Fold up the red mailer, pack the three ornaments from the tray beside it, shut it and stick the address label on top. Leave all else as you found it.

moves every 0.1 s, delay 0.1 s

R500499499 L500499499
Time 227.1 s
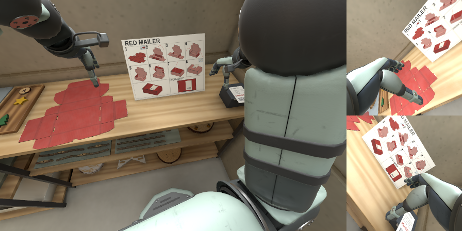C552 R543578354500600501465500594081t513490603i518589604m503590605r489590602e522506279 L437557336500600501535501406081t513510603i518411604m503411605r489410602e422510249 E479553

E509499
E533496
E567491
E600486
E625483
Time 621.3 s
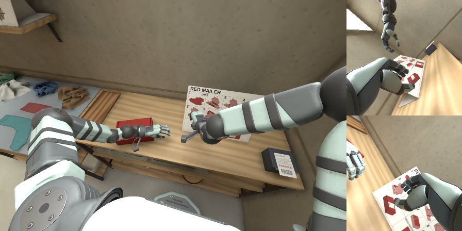C552 R521625333498597524491476597032t513520604i518565606m503564605r489564602e563529280 L487654333566575508426566490028t512480605i518440606m503440606r489441603e401583307 E514553

B509441496
B508446496
B507452497
B507460497
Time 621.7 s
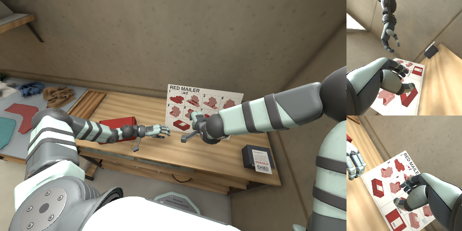C552 R521625333498597524491476597032t513520604i518565606m503564605r489564602e562529280 L486654333566575508426566490028t512480605i518440606m503440606r489441603e400583307 E514553

B505468498
B504476498
B502484499
L498499499 B501492500
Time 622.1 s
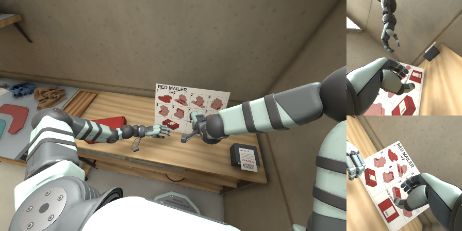C552 R521625333498597524491476597032t513520604i518565606m503564605r489564602e562529280 L486654333566575509426566490028t512480605i518440606m503440606r489441603e400583307 E514553

hold
hold
hold
hold
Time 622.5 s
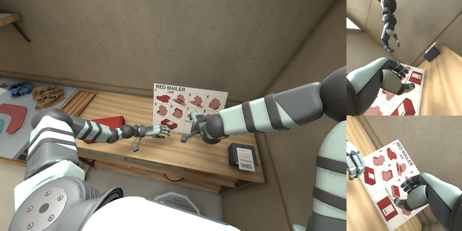C552 R521625333498597524491476597032t513520604i518565606m503564605r489564602e563529280 L487654333566575509426566490028t512480605i518440606m503440606r489441603e401583308 E514553

hold
hold
hold
hold
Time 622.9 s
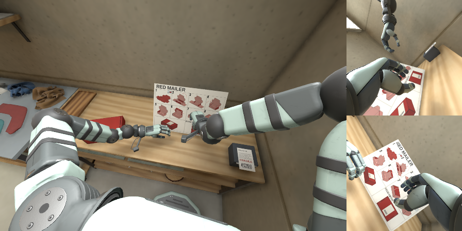C552 R521625333498597524491476597032t513520604i518565606m503564605r489564602e563529280 L487654333566575508426566490028t512480605i518440606m503440606r489441603e401583307 E514553

hold
E487502
E461505
E426509
